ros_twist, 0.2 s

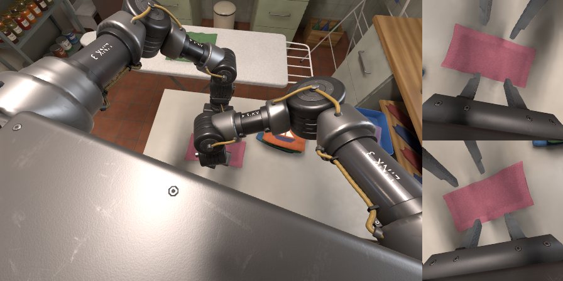R 352 99 862, 31 5 -95, 5 -100 -4, 50. L 459 136 861, -30 -5 -95, -25 97 3, 52. Base. Camera 107 23 1529, 41 16 -90, 36 -93 0

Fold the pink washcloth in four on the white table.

right_twist: {linear: {x: -0.005, y: 0.035, z: -0.015}, angular: {x: -0.08, y: -0.17, z: 0.32}}
right_gripper: {position: 0.050}
left_twist: {linear: {x: -0.018, y: -0.042, z: -0.016}, angular: {x: -0.08, y: -0.04, z: -0.32}}
left_gripper: {position: 0.052}
cmd_vel: {linear: {x: 0.000, y: 0.000}, angular: {z: 0.00}}
